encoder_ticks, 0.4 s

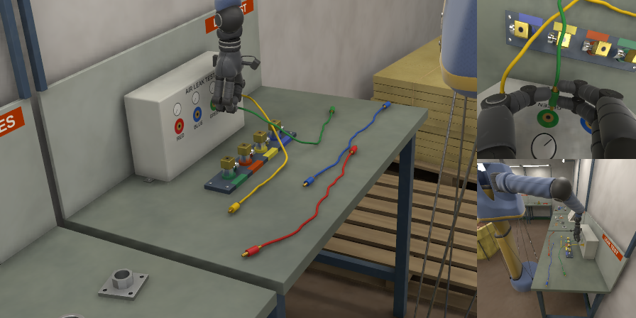R joints 87 46 -114 99 -63 -10 56, 752 -330 132, 7 -2 -100, 8 100 -1, 7, tips 0 -20 159, 15 10 161, -15 11 160. Torso joints 934. Base. Camera 142 1365 852, 30 -85 -44, -95 -30 -7
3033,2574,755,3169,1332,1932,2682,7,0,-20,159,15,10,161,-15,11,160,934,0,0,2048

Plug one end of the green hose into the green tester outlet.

3038,2563,752,3136,1334,1951,2693,0,0,-6,152,15,-2,154,-15,-1,154,933,0,0,2048
